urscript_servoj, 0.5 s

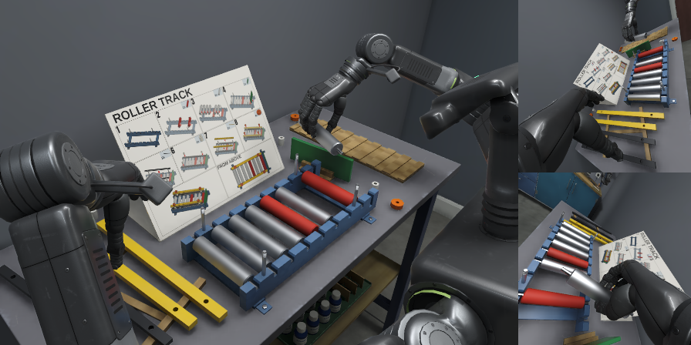R joints 117 53 -77 93 119 -71 -27, 533 -168 184, 7 13 -99, 33 93 14, 28, tips 15 25 124, 21 68 126, 4 68 125, -13 68 122, -28 65 109. L joints 124 75 -62 86 119 -97 -24, 447 392 284, 11 -13 -99, -63 76 -17, 96, tips 15 12 123, 21 -106 124, 4 -106 125, -13 -107 122, -28 -104 102. Torso joints 144. Base. Camera 1 607 693, 57 -60 -56, -72 -70 2
servoj([2.0334, 0.9210, -1.3477, 1.6251, 2.0765, -1.2463, -0.4628]) # right
rq_move(180) # right
set_thumb([0.015, 0.025, 0.124]) # right
set_index([0.021, 0.068, 0.126]) # right
set_middle([0.004, 0.068, 0.125]) # right
set_ring([-0.013, 0.068, 0.122]) # right
set_little([-0.028, 0.065, 0.109]) # right
servoj([2.1572, 1.3018, -1.0829, 1.4924, 2.0757, -1.6854, -0.4163]) # left
rq_move(0) # left
set_thumb([0.015, 0.012, 0.123]) # left
set_index([0.021, -0.106, 0.124]) # left
set_middle([0.004, -0.106, 0.125]) # left
set_ring([-0.013, -0.107, 0.122]) # left
set_little([-0.028, -0.104, 0.102]) # left
set_torso([0.144])
set_base([0.000, 0.000, 0.0000])

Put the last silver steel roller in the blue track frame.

servoj([1.8557, 0.8616, -1.3321, 1.7835, 2.1087, -1.1982, -0.6208]) # right
rq_move(219) # right
set_thumb([0.015, 0.047, 0.118]) # right
set_index([0.020, 0.055, 0.122]) # right
set_middle([0.004, 0.062, 0.123]) # right
set_ring([-0.012, 0.064, 0.121]) # right
set_little([-0.028, 0.066, 0.109]) # right
servoj([2.1520, 1.3037, -1.0855, 1.4949, 2.0761, -1.6805, -0.4187]) # left
set_torso([0.145])
set_base([0.000, 0.000, 0.0002])
